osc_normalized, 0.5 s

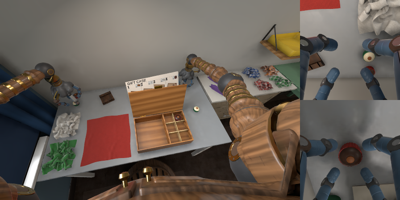R 808 -482 42, 0 0 -100, -70 71 0, 70, tips 0 -45 179, 44 0 179, 0 45 179, -44 0 179. L 696 450 187, 0 1 -100, -69 72 1, 70, tips 0 45 179, 44 0 179, 0 -45 178, -45 0 179. Base. Camera 109 -13 910, 55 -11 -83, -19 -98 0

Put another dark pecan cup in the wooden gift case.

[-0.002, 0.005, -0.080, 0.000, 0.000, 0.000, 0.28, 0.000, 0.000, 0.000, 0.000, 0.000, 0.000, 0.000, 0.000, 0.000, 0.000, 0.000, 0.000, 0.000, 0.000, 0.000, 0.000, 0.000, 0.000, 0.28, 0.000, 0.000, 0.000, 0.000, 0.000, 0.000, 0.000, 0.000, 0.000, 0.000, 0.000, 0.000, 0.000, 0.000, 0.000]
